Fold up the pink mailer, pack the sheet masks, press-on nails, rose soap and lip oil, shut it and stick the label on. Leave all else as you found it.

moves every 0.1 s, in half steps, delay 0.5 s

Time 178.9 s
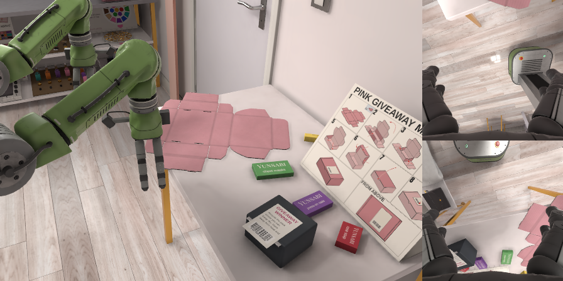C536 R463640415501600500480500598126t518407634i518593635m482593635r482407635e412593358 L409636495500600499506499400126t518592634i518407635m482407635r482593635e369594432

R522492470504512495500t500506502i500497502m500497502r500503502e499500482 L583496464499580491500t500493501i500510502m500510502r500490502
R522492470504512495500t500499500i500496501m500496501r500504501e501502486 L585496462498582489500t500495501i500511501m500511501r500489501e540498516
R524490469503514493500t500499500 L588494460497584488500t500496500i500513500m500513500r500487500
R525492468503514493500t500502500 L591496461499586487500t500494500i500512500m500512500r500488500
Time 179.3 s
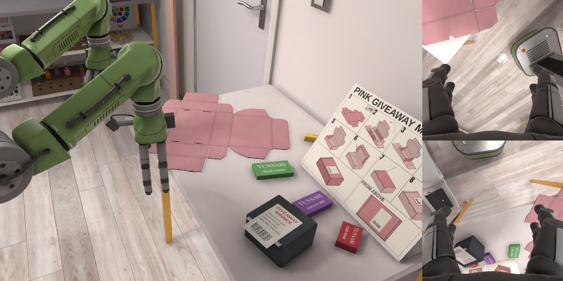C536 R467639410505600502487499599126t518421644i518579644m482579644r482421644e412594355 L424635488502600496457497410126t518578644i518421644m482421644r482579644e373594435

R524492467503514493500t500505502i500492502m500492502r500508502 L591498461501586486500t500490500i500511500m500511500r500489500
R522492468503514493500t500502500i500501500m500501500r500499500 L591496461501586486500t500490500i500512500m500512500r500488500
R524492469504514495500i500502499m500502499r500498499 L593494460500588484500t500491500i500512500m500512500r500488500
R525492468504512495500 L593496460501588483500t500492500i500512500m500512500r500488500
